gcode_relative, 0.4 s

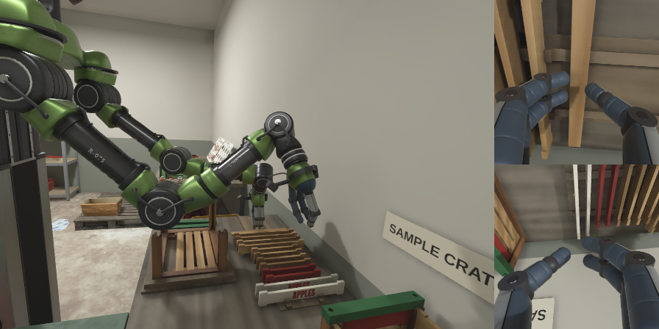R 700 -331 250, 29 4 -96, -3 100 4, 12, tips 0 -15 145, 12 14 146, -12 14 146. L 700 72 53, 0 -5 -100, 4 100 -5, 18, tips 0 18 146, 12 -17 146, -12 -17 146. Base. Camera 393 -850 490, 26 95 -18, 97 -25 6

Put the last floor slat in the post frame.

T1 G91 G1 X0.0 Y0.0 Z0.0 A0.0 B0.0 C0.0 S12.9
T2 G91 G1 X0.3 Y0.3 Z-2.3 A0.3 B-0.1 C0.8 S17.8
